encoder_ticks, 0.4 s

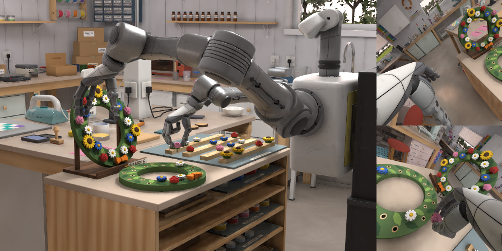R joints 71 48 -66 118 57 -67 49, 627 -33 955, 0 0 -100, 78 63 0, 20, tips 16 32 134, 26 69 135, 7 68 135, -11 46 60. L joints 34 117 -22 120 100 -57 33, 523 498 1151, 0 0 -100, -100 0 0, 104, tips 9 10 133, 25 -112 135, 6 -113 135, -11 -113 131. Torso joints 664. Base. Camera -546 1704 1421, 53 -82 -19, -84 -54 1
2852,2597,1298,3393,2691,1291,2605,20,16,32,134,26,69,135,7,68,135,-11,46,60,2434,3382,1802,3413,3185,1404,2421,104,9,10,133,25,-112,135,6,-113,135,-11,-113,131,664,0,0,2048

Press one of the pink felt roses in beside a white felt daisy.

2851,2557,1286,3387,2659,1278,2634,5,19,64,121,23,51,129,6,53,128,-11,45,61,2435,3382,1802,3414,3185,1405,2421,104,9,10,133,25,-112,135,7,-113,135,-11,-113,131,664,0,0,2048
